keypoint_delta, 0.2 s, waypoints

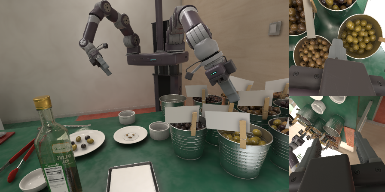R -223 106 920, 60 68 -42, -7 57 82, 72. L 275 172 483, 47 87 -19, -55 11 -83, 0. Camera 376, -2 29 96, 100 7 0

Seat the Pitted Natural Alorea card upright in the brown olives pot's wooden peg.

R500500499 L500504500500501500500501500
